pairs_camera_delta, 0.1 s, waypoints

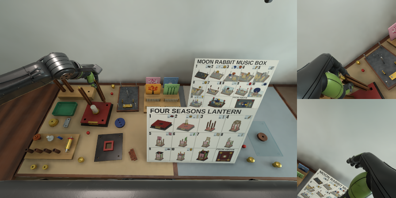R 290 -293 339, 0 58 82, 0 -82 58, 96, tips 15 -12 123, 21 106 124, 4 106 125, -13 107 122, -28 104 102. L -249 -73 607, 0 57 82, -3 82 -57, 3, tips 15 -34 124, 16 -59 125, 7 -45 63, -10 -43 56, -22 -42 51. Base. Head 0 55. Camera 683, 0 -57 -82

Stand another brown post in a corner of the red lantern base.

R: position x=+0 y=+0 z=+0 thumb thumb_x=+0 thumb_y=+0 thumb_z=+0 index index_x=+0 index_y=+0 index_z=+0 ring ring_x=+0 ring_y=+0 ring_z=+0 | L: position x=+2 y=+12 z=+16 rotation rx=-0.3 ry=-0.3 rz=-0.1 grip=-3 thumb thumb_x=+1 thumb_y=-14 thumb_z=-4 index index_x=+2 index_y=+13 index_z=-5 middle middle_x=+0 middle_y=+0 middle_z=+0 ring ring_x=+0 ring_y=+0 ring_z=+0 little little_x=+0 little_y=+0 little_z=+0 | base forward=+1 left=+0 turn_left=+0.0 | head pan=-0.2 tilt=-0.1
